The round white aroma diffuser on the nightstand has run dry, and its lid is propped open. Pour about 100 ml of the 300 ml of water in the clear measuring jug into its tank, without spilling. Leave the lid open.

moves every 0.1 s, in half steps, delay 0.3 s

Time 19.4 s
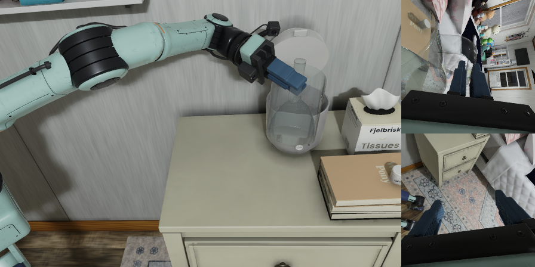C540 R405564258563567540576458450094e308514279 L540592385567526431481415450013e450559371

hold
hold
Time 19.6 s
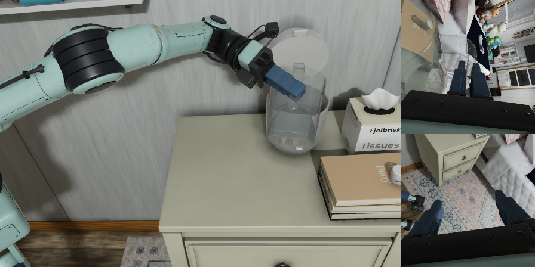C540 R405564258563567540576458450094e308514279 L539594382569530434478421442013e449558367

hold
L500500500502500499500
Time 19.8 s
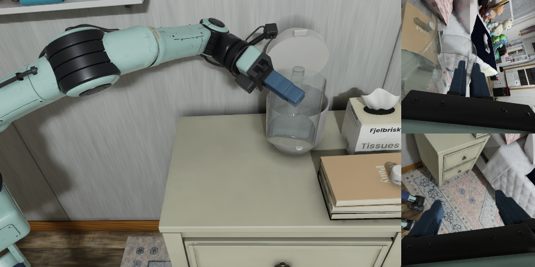C540 R405564258563567540576458450094e308514279 L539595381569533436477425438013e449557365

hold
hold
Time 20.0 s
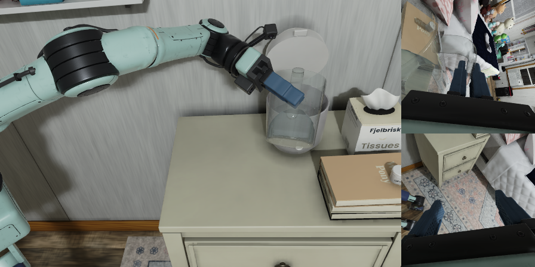C540 R405564258563567540576458450094e308514279 L539595380569533436477426437013e449557365

hold
hold
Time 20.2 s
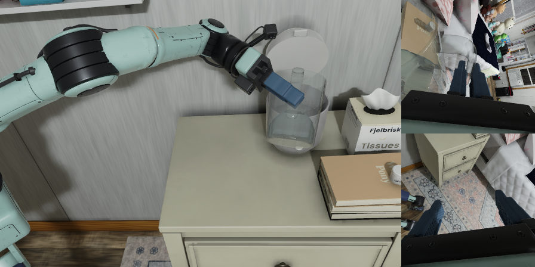C540 R405564258563567540576458450094e308514279 L539595380569533436477426437013e449557365

hold
hold
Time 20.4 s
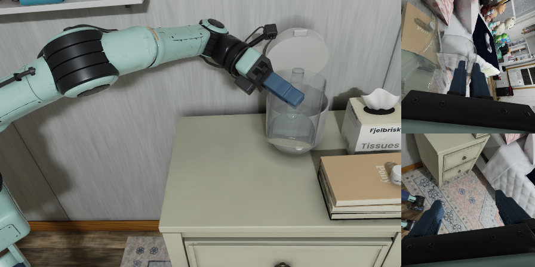C540 R405564258563567540576458450094e308514279 L539595380569533436477426437013e449557365

hold
hold
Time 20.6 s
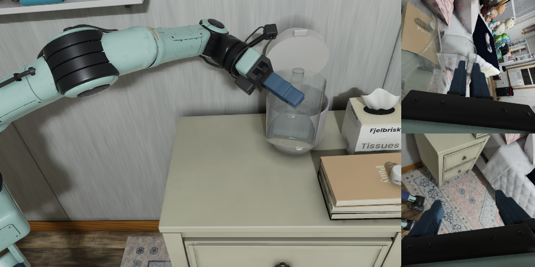C540 R405564258563567540576458450094e308514279 L539595380569533436477426437013e449557365

hold
hold
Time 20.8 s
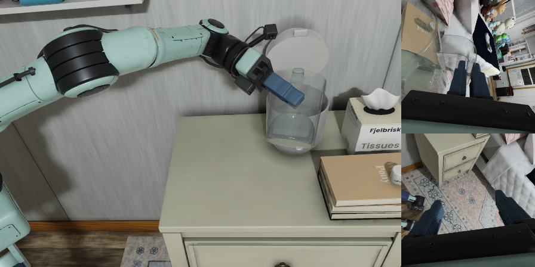C540 R405564258563567540576458450094e308514279 L539595380569533436477426437013e449557365

hold
hold
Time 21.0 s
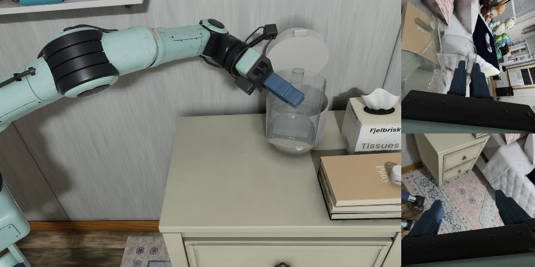C540 R405564258563567540576458450094e308514279 L539595380569533436477426437013e449557365

L499500498505500498500
L496502495509500496500
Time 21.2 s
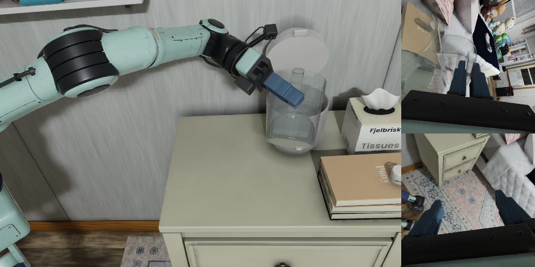C540 R405564258563567540576458450094e308514279 L539595380569533436477426437013e449557365

L490506493517498494500
L483510492525496491500
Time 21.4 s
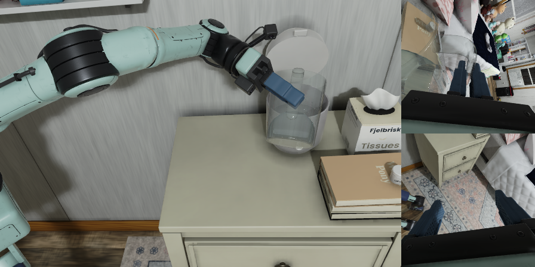C540 R405564258563567540576458450094e308514279 L539595380569533436477426437013e449557365

L473516493533492490500e479476439
L459520497539486489500e473472425
